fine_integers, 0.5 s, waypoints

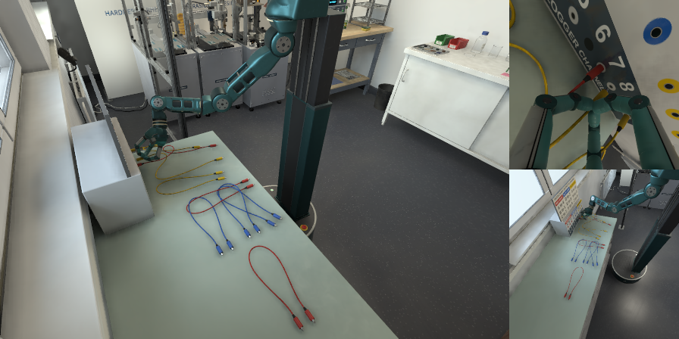R 701 -67 50, 66 3 -75, 42 -85 33, 1, tips 0 -10 138, 5 3 134, -9 5 138. Base. Camera 748 990 792, -38 -66 -64, -88 48 2
70109,-6656,5000,26786,7923,10256,84,0,-960,13767,510,294,13415,-925,534,13765,0,0,0

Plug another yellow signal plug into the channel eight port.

71312,-6667,5110,26799,7869,10229,0,0,179,12886,-400,-261,12644,360,-207,12585,0,0,-12
